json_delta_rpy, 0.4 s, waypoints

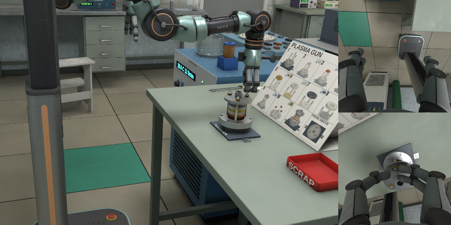R 545 -292 143, 0 0 -100, -28 -96 0, 15, tips 0 -16 129, 12 15 131, -12 15 131. L 276 291 224, 0 0 -100, 0 -100 0, 126, tips 0 75 145, 12 -74 147, -12 -74 147. Base. Camera -104 -1403 554, 30 88 -37, 95 -30 4

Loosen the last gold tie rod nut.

{"right": {"position": {"x": -0.3, "y": 0.3, "z": -21.7}, "rotation": {"roll": 0.0, "pitch": 0.1, "yaw": -0.5}, "thumb": {"thumb_x": 0.0, "thumb_y": 0.7, "thumb_z": 0.9}, "index": {"index_x": 0.0, "index_y": -0.2, "index_z": -0.1}, "middle": {"middle_x": 0.0, "middle_y": 0.1, "middle_z": -0.1}}, "left": {"position": {"x": -0.1, "y": -0.1, "z": 0.1}}}
